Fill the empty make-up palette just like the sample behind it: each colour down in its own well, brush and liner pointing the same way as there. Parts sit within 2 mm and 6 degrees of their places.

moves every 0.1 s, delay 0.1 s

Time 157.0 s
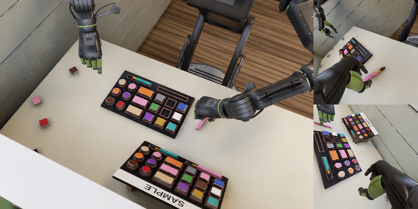C557 R446708421500600500513500401026t515518624i515575625m506544574r490540566l478539559e430660521 L541732381500600500577500436011t515472624i515435625m506457574r490460566l479461560e626668390

L501507501i500504500
L501505500t499495500i500504500
L501503500i500504500
Lt500496500i501504500
Lt500498499i500502499
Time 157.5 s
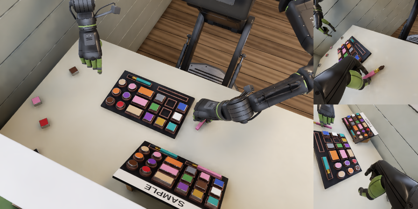C557 R446708422500600500513500401026t515518624i515575625m506544574r490540566l478539559e430660521 L541735381500600500577500436001t515465625i516440626m506457574r490460566l479461560e625670390

Lt501493498i501506498m500500498r500500498l500500498
L502499501t501489496i501510496m500500497r500500497l501500497
L501492501m500500497
L501485501500499500500t501489496i502511496m500500497r500500497l501499497
L498478503501494501500m500500497r500500497
L495475506501489501500m500500497l500500498e507488500
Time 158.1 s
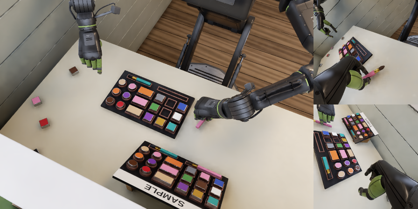C557 R446708421500600500513500401026t515518624i515575625m506544574r490540566l478539559e430660521 L541731381501600500578500437000t515464624i516441625m506456571r490460563l479461556e626669390

L491477510502482501500m500500497r500500497l500500498e510486501
L488482513503476502500e511489502
L487487514503473502500m500500497r500499497l500499498e510489502
L487490514503472503500
L487493514503472503500m500500497r500499498l500499498
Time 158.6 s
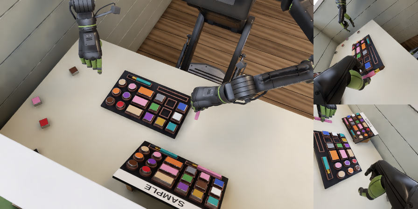C557 R446709422500600500513500401026t515518624i515575625m506544574r490540566l478539559e430660521 L535722387497600504596504473000t515463624i516441625m507456566r490459559l479460553e631663391

L487494515503472503500
L487496516502472504500m500499498r499499498l500499499e499501500
L486497516502472504500e497514500
L486498515501472504500e492520499
L486498514501472504500t502489497m500500499r500498499e485520498
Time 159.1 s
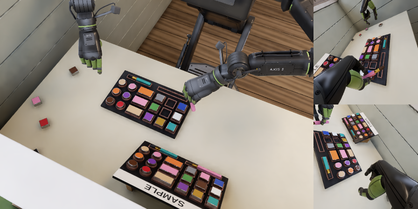C557 R446708422500600500513500401026t515518624i515575625m506544574r490540566l478539559e430660521 L527720395489599505597510523000t515463624i516441625m507455564r490458556l478459551e632662391

L486501514500471504500e478524497
L486501514500471504500e472525497
L486502515499472505500e465525498
L486503515499472505500
L488506514499474504500
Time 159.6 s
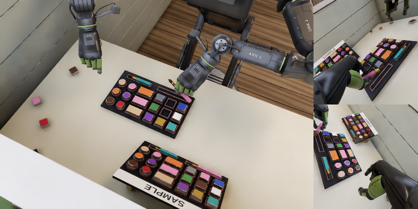C557 R446708421500600500513500401026t515518624i515575625m506544574r490540566l478539559e430659521 L519721403480598497571517568000t515463624i516441625m507455563r490457556l478458551e620674390

L489508512499478502500
L492510509499483501500
L495510506499488501500
L498508504499493501500
L500505502
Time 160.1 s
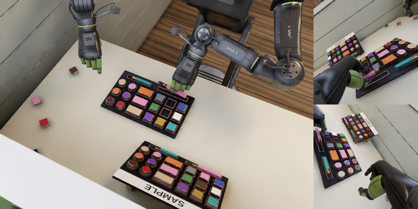C557 R446709422500600500513500401026t515518624i515575625m506544574r490540566l478539559e430659521 L514725407478597489544520588000t515463624i516441625m507455563r490457556l478459551e602686393

hold
hold
hold
L502504500499501499500e501498498
L503508500499502499500
L503508500
